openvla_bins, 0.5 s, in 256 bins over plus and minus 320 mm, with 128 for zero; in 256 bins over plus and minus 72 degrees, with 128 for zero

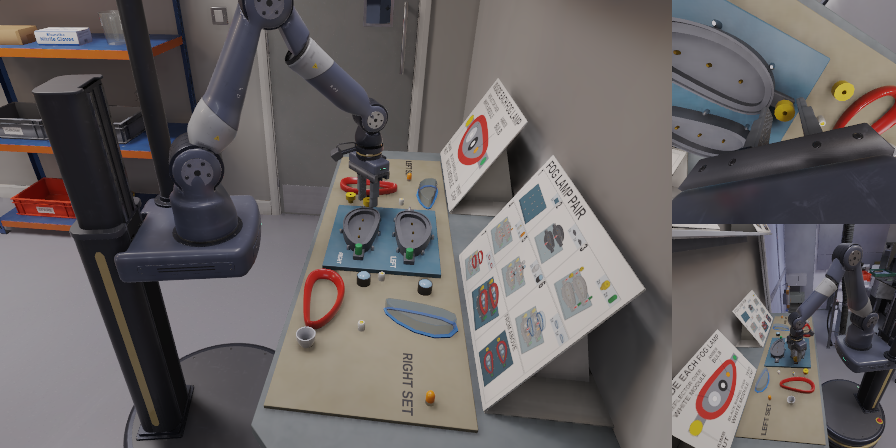R 83 -65 1191, 1 85 52, -55 -43 71, 38. Base. Camera 625, -1 -85 -52

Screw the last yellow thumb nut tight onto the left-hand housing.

126 118 126 128 119 123 88 128 128 128
